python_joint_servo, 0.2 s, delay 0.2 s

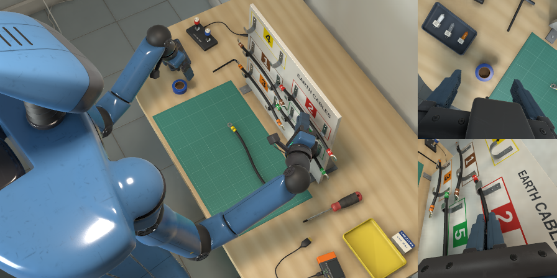R joints 13 14 103 61 -65 57, 656 -165 1037, 74 64 -20, 36 -13 92, 8. L joints 12 14 105 2 -103 1, 552 307 877, 27 3 -96, 20 -98 3, 94. Torso joints 651. Base. Camera -117 -750 2544, 30 40 -86, 78 -62 -2
right.servo_j([0.223, 0.237, 1.802, 1.067, -1.130, 0.988])
right.gripper.move(0.008)
left.servo_j([0.204, 0.245, 1.827, 0.028, -1.797, 0.011])
left.gripper.move(0.094)
torso.move(0.651)
base.move(0.000, 0.000, 0.000)

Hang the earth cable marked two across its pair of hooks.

right.servo_j([0.223, 0.238, 1.803, 1.065, -1.131, 0.990])
right.gripper.move(0.020)
